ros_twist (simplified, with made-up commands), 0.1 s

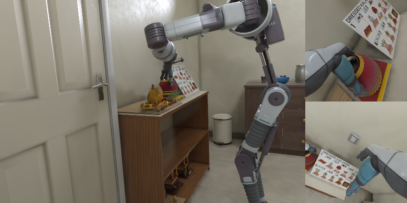R 549 -487 1335, 0 0 -100, 100 0 0, 119, tips 21 -14 152, 30 130 154, 6 130 155. L 654 -103 949, 3 -1 -100, -75 66 -3, 119, tips 22 19 149, 30 -134 152, 6 -135 153. Base. Camera -133 1552 1119, 48 -86 -16, -87 -48 -6

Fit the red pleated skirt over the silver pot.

right_twist: {linear: {x: 0.000, y: 0.000, z: 0.000}, angular: {x: 0.00, y: 0.00, z: 0.00}}
right_gripper: {position: 0.119}
right_thumb: {thumb_x: 0.000, thumb_y: 0.000, thumb_z: 0.000}
right_index: {index_x: 0.000, index_y: 0.000, index_z: 0.000}
right_middle: {middle_x: 0.000, middle_y: 0.000, middle_z: 0.000}
left_twist: {linear: {x: 0.000, y: 0.001, z: -0.024}, angular: {x: 0.00, y: 0.00, z: 0.00}}
left_gripper: {position: 0.118}
left_thumb: {thumb_x: 0.000, thumb_y: 0.000, thumb_z: 0.000}
left_index: {index_x: 0.000, index_y: 0.000, index_z: 0.000}
left_middle: {middle_x: 0.000, middle_y: 0.000, middle_z: 0.000}
cmd_vel: {linear: {x: 0.000, y: 0.000}, angular: {z: 0.00}}
